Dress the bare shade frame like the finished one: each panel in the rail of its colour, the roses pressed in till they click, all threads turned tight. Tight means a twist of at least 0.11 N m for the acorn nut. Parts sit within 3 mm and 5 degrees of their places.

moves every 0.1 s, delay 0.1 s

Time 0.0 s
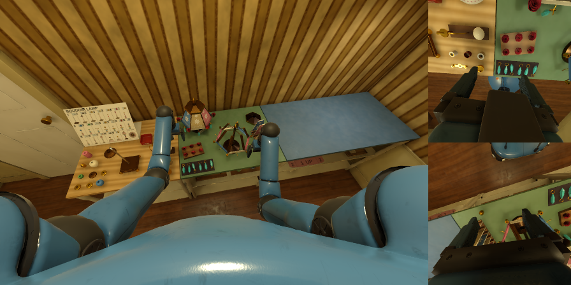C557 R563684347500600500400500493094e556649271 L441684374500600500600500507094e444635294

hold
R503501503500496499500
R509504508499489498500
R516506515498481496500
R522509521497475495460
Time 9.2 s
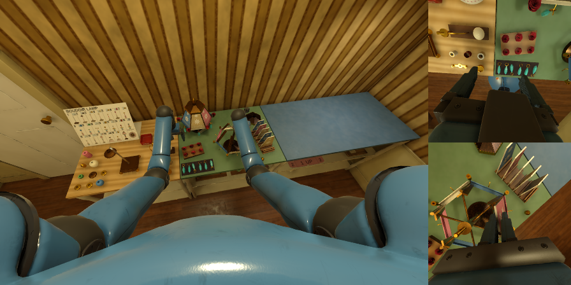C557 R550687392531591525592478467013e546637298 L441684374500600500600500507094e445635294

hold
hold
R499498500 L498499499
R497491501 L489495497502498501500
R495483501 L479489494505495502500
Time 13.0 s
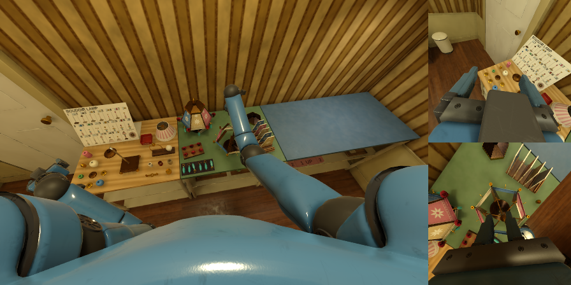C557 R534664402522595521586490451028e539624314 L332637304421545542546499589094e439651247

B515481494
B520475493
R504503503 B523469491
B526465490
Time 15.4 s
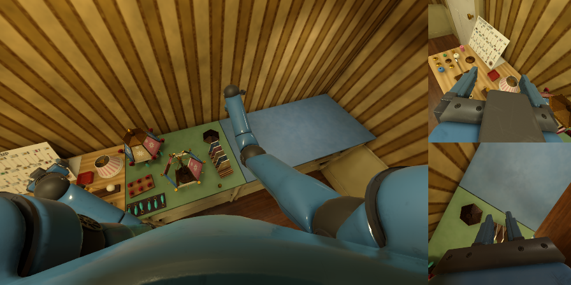C557 R535664403523595521586490451028e540624315 L332637304421546542546499589094e440651248

R502502501 L502500501 B500500500
R500506500e500506500 L500506500e500506500
R498512499e500514500 L499514499e500514500
R498518499e500520500 L499521499e500520500
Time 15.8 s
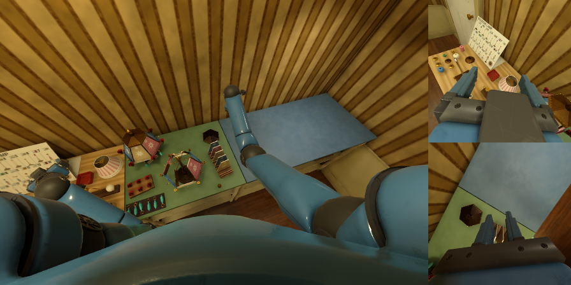C557 R534665402522595521586490451028e539624313 L332637303421545542546499589094e438651246

R500522500e500522500 L499523500e501521500
R501522500e500521500 L500520500e500521500
R501516500e500518500 L501514500e498518501
hold
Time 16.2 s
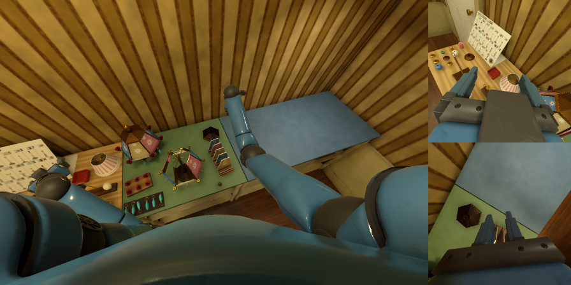C557 R534665402523595521586490451028e540624314 L332638303421546542546499589094e439651247

hold
L500500499
hold
hold
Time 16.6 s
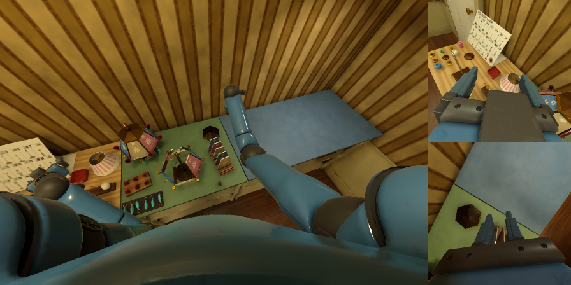C557 R534664402522595521586490451028e539624314 L332637303421545542546499589094e439651247

R492508493499505502500
R483515485498511505500
R474522477497516508500
R467526470496519510500
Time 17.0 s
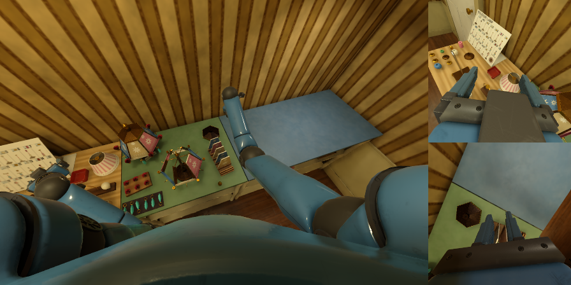C557 R531668399521596517582493444028e538625312 L332637303421545542546499589094e439651247

R464529467495521510500
R463529467495522510500
R465528468495522510500
R468526471496520509500
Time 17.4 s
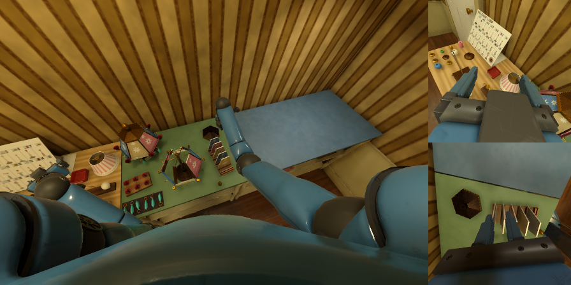C557 R516680386510599506562499421028e535629306 L332637304421546542546499589094e439651247

R478523480497514507500
R488519489498507504500
R496511496
hold
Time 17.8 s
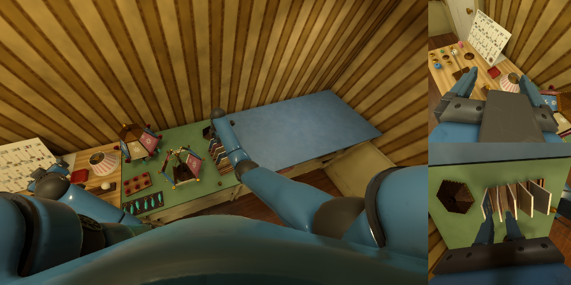C557 R506689377501600501544500410028e534633302 L332637304421546542546499589094e439651247

hold
R500499500
hold
hold
R501506501
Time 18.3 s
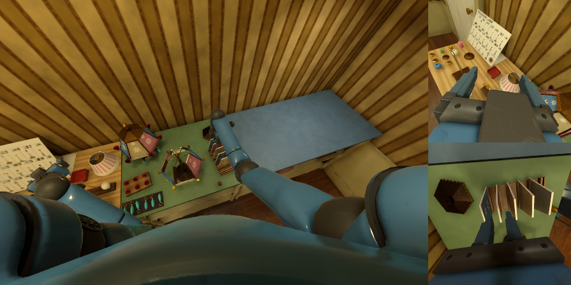C557 R505691376500600500543500410028e534633301 L332637304421545542546499589094e439651247

R501512501500501500500
R501514501
R501513501
R500512500
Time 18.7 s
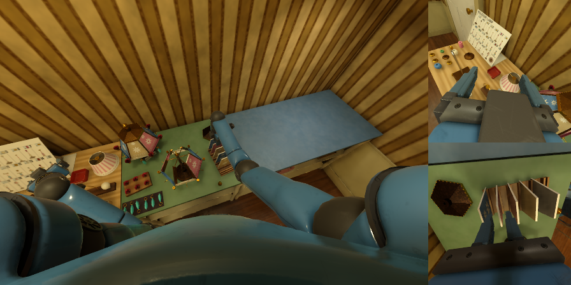C557 R505695376500600500543500409028e534632302 L332637303421546542546499589094e439651247

R500510499
hold
hold
R500500500500500500472
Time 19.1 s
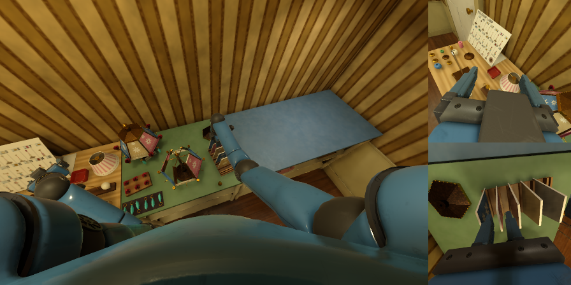C557 R505699376500600500543500409028e534632302 L332637304421546542546499589094e439651247

hold
hold
hold
hold
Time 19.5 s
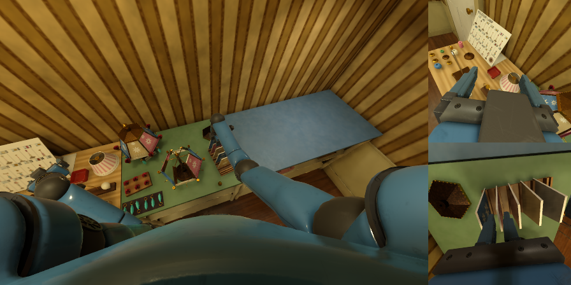C557 R505699376500600500543500409020e534632302 L332637303421546542546499589094e439651247

hold
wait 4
R500500500
R500500501
hold
